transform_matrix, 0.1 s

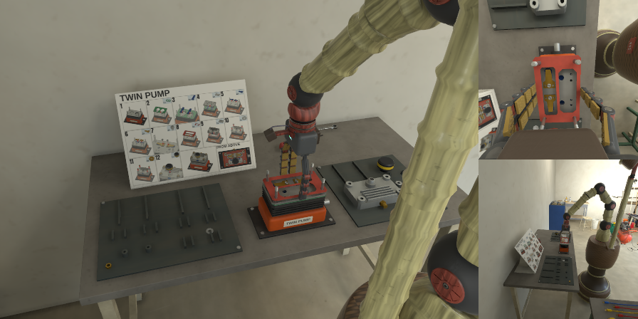R 486 144 933, 2 0 -100, -99 -11 -2, 95. Base. Camera -275 417 1582, 80 -12 -59, -15 -99 0
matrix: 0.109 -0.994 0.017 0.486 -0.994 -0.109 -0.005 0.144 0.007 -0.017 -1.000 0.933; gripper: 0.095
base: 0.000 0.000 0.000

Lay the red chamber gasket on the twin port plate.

matrix: 0.109 -0.994 0.018 0.487 -0.994 -0.109 -0.005 0.144 0.007 -0.017 -1.000 0.928; gripper: 0.090
